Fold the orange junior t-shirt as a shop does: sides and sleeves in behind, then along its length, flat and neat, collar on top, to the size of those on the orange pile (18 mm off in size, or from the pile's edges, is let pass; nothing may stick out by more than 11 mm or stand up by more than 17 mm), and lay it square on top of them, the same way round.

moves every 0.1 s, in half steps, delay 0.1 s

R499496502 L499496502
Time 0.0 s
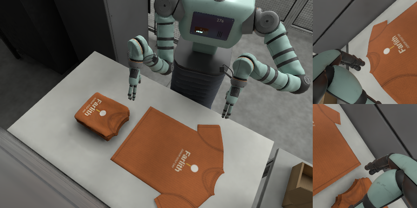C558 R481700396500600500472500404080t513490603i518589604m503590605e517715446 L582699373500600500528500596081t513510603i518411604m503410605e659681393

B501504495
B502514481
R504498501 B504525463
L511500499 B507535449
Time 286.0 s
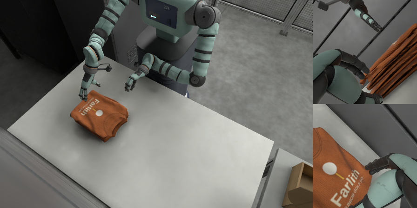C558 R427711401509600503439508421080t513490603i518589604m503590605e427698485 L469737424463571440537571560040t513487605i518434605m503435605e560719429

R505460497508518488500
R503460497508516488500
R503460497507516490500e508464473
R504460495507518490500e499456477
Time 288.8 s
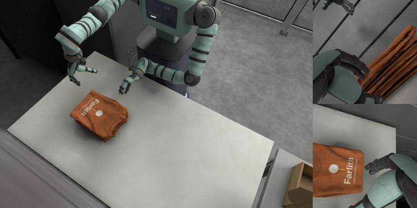C558 R430678396548586516418551473080t513490603i518589604m503590605e437653465 L460741421460566436535575556040t513487605i518434605m503435605e553718430

L475506486498500501500
L477506485498500499500
L479504486
L483502487499500502500
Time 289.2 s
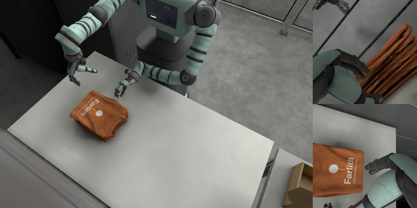C558 R430678396548586516418551473080t513490603i518589604m503590605e437653465 L454743417460565435534576555040t513487605i518434605m503435605e547717430

L487500488
L491496489
L493496489
L493498489
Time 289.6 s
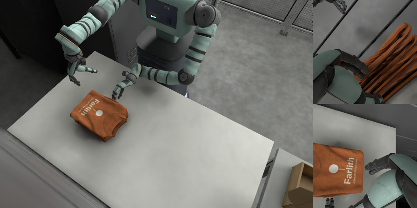C558 R430678396548586516418551473080t513490603i518589604m503590605e437653465 L451744415459564435534577555040t513487605i518434605m503435605e544716430

L495496488
L495496490
L495498490
L496496493
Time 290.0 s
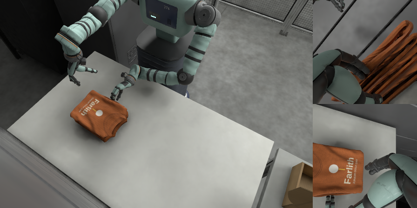C558 R430678396548586516418551473080t513490603i518589604m503590605e437653465 L449744411459564435534577555040t513487605i518434605m503435605e543714429

L497496495e492490493
L497498495
hold
L500496500
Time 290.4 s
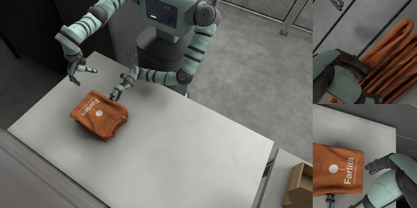C558 R430678396548586516418551473080t513490603i518589604m503590605e437653465 L448744410459564435534577555040t513487605i518434605m503435605e542713428

L500496500
hold
hold
L505496506
L507496511
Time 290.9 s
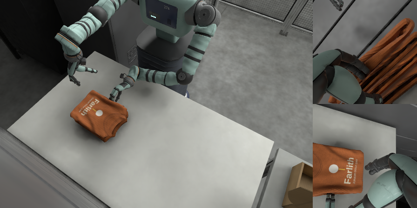C558 R430678396548586516418551473080t513490603i518589604m503590605e437653465 L448744410459564435534577555040t513487605i518434605m503435605e542713428

L509496513
L510494515
L511492518
L511490518501500498500
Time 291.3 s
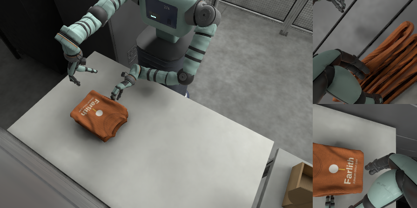C558 R430678396548586516418551473080t513490603i518589604m503590605e437653465 L450743413459564435534577555040t513487605i518434605m503435605e543714429

L510484515503500497500
L508476515506500495500
L507470512506500495500
L505468506507500496500e501490488
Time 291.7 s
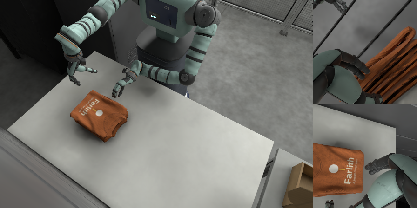C558 R430678396549586516418551473080t513490603i518589604m503590605e437653465 L452740416461567437536574557040t513487605i518434605m503435605e546715429

L499470502
L498472499503500497500
L500482500502500499500
L500492500
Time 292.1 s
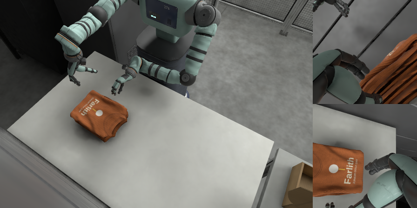C558 R430678396549586516418551473080t513490603i518589604m503590605e437653465 L452734416463571440538571560040t513487605i518434605m503435605e546713427

hold
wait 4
L499498502
hold
hold
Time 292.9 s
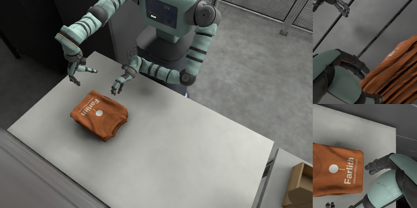C558 R430678396548586516418551473080t513490603i518589604m503590605e437653465 L452734416463571440537571560040t513487605i518434605m503435605e546713427

hold
L500492494
L498488487
L494490484
L495494482
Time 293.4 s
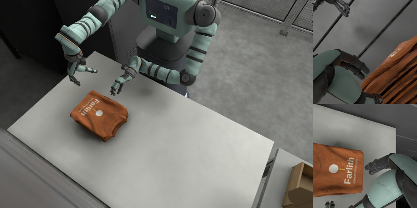C558 R430678396548586516418551473080t513490603i518589604m503590605e437653465 L451733415463571440537571560040t513487605i518434605m503435605e546712426

L495496482
L495500482
L494506484
L496510486e492490493
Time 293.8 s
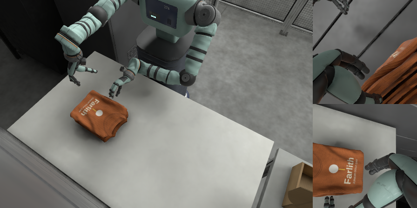C558 R430678396548586516418551473080t513490603i518589604m503590605e437653465 L450733410463571440537571560040t513487605i518434605m503435605e545710424

L497514495e493494496
L500516500e496500501
L501516502
L501514502
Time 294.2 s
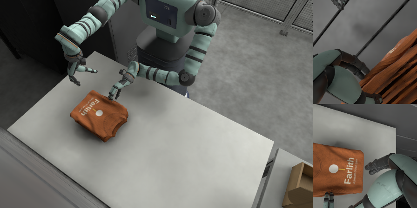C558 R430678395548586516418551473080t513490603i518589604m503590605e437653465 L449737408463571440537571560040t513487605i518434605m503435605e544710424

L501512502
L501510502
L501506502
L501502502
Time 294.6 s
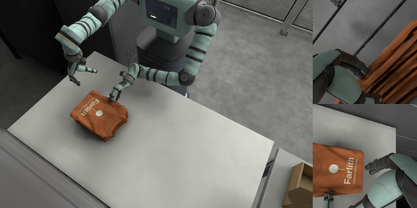C558 R430678396548586516418551473080t513490603i518589604m503590605e437653465 L449740408463570440537571560040t513487605i518434605m503435605e544711425

hold
hold
L502492501
L502486501
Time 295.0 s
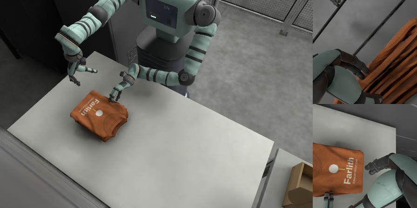C558 R430678396548586516418551473080t513490603i518589604m503590605e437653465 L449740408463571440537571560040t513487605i518434605m503434605e544711425

L500480500
L499476502
L501474502
L501476502
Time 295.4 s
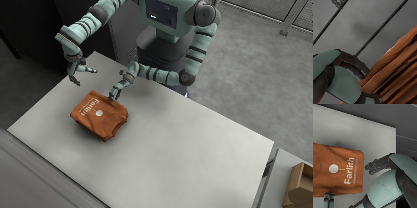C558 R430678396548586516418551473080t513490603i518589604m503590605e437653465 L449736408463571440538571560040t513487605i518434605m503435605e544711425

L502484501
hold
hold
hold
L507494511e499498498
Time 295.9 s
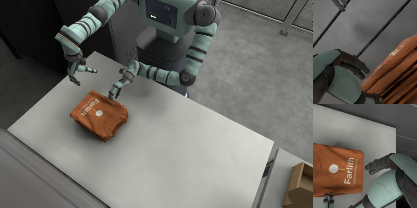C558 R430678396548586516418551473080t513490603i518589604m503590605e437653465 L449734408463571440537571560040t513487605i518434605m503435605e545710424

L515490521500498500500e504502501
L520490525
L522494525
L526498524
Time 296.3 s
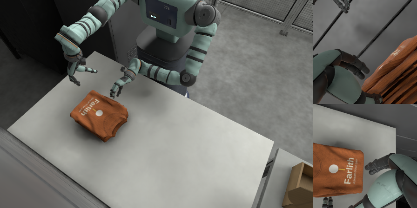C558 R430678396549586516418551473080t513490603i518589604m503590605e437653465 L452733412463571440537571560040t513487605i518434605m503435605e547712425

L530500526
L532504524
L536506521
L536506521e525508501
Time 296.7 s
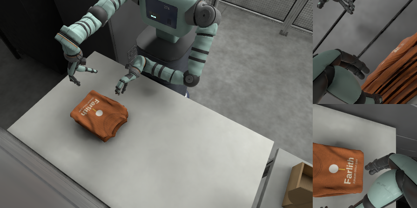C558 R430678396549586516418551473080t513490603i518589604m503590605e437653465 L458734417463571440537571560040t513487605i518434605m503435605e551715426

L533506522
L529508521
L528506519
L526506518
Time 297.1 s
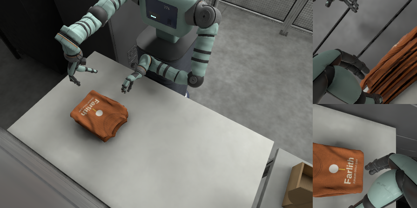C558 R430678396548586516418551473080t513490603i518589604m503590605e437653465 L465736421463571440537571560040t513487605i518434605m503435605e557717428

L521506514
L512502508
L505498504
hold
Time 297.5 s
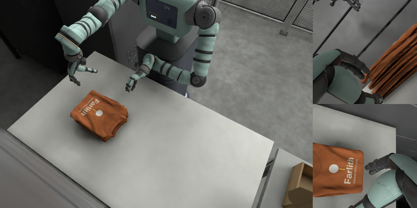C558 R430678396548586516418551473080t513490603i518589604m503590605e437653465 L470737424463571440537571560040t513487605i518434605m503435605e561719429

hold
R500500521493494504500e464538516 L509484498502500499500t500503500i499498501m500497500
R499504539487488509500e433566535 L520472496506500495500t500508500i499492501m500491500
R498508548486484511500e429558542 L523468494506500495500t500514500i500487500m500486500
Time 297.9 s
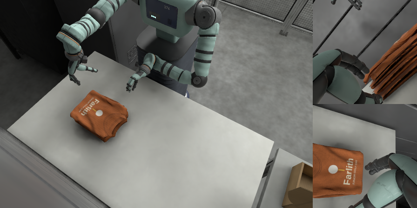C558 R430679398546588514418548469080t513490603i518589604m503590605e434656467 L471735423464572441538569561043t513488605i518432605m503433605e562719429

R498508548486484511500e437542544 L523470494506500495500t500517500i500484500m500483500
R499508546486486511500e443532544 L525470495506500495500t500517498i500485498m500484500
R499506546488484511500e450524543 L525468493505500497500t500511498
R501508546488484511500e453520545 L525470493505500497500
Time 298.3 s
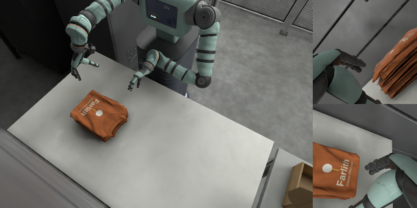C558 R429681407536593508418536455080t513490603i518589604m503590605e419667477 L477729422466576445540565564081t513507604i518413605m503413606e566717426

R502506544488484511500e457514546 L525470493506500495500
R500506544488484511500e462514543 L525470493506500495500
R499508546490484514500e466514544 L525470495506500495500
R499508546490486514500e468510545 L523470492507498496500
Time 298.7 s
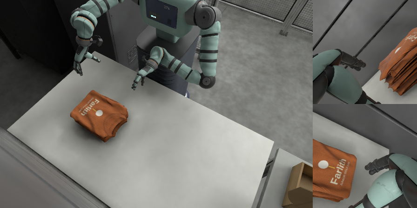C558 R429684418524597502422521441080t513490603i518589604m503590605e407671490 L483722420469580449543560568081t513511603i517415605m503411605e572715424

R500506544490486514500e470508545 L523468492507498498500
R500510544490484514500e474518545 L525468493505500497500
R500508544490484514500e479526542 L525470493506500495500
R499508546492486514500e484530541 L525470493506500495500
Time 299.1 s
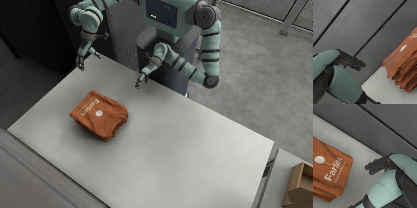C558 R428686426515599497427509432080t513490603i518589604m503590605e403673498 L487717418470583453544556570081t513511603i517415605m503411605e575714423

R499508546492486514500 L525470493506500495500
R500508544491486516500 L525468495506498495500e508492494
R500508542492486514500 L522470496505500497500e506494495
R500504527495492509500 L514480496502500499500e505498497
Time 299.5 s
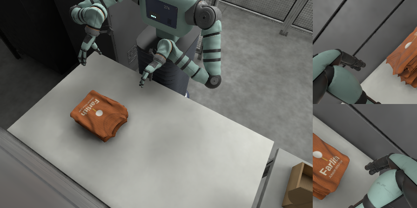C558 R427688435504599490434495425080t513490603i518589604m503590605e400680507 L493711416473586457546551573081t513511603i517415605m503411605e578713422

hold
R502498501
hold
hold
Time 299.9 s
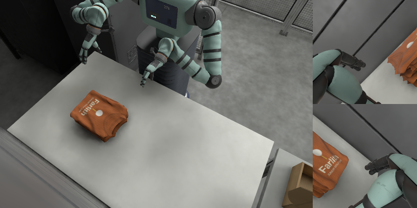C558 R427689437501599489436492423080t513490603i518589604m503590605e399682510 L494709416474587457546550573081t513511603i517415605m503411605e578712422

hold
hold
hold
hold
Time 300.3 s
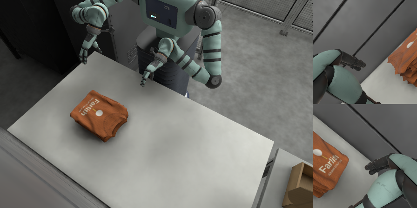C558 R427689437501599489436492423080t513490603i518589604m503590605e399682510 L494709416474587457546550573081t513511603i517415605m503411605e578713422

hold
hold
hold
hold
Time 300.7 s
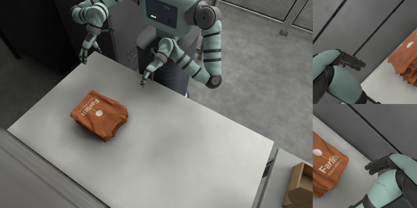C558 R427689437501599489436492423080t513490603i518589604m503590605e399682510 L494709416474587457546550573081t513511603i517415605m503411605e578713422

done
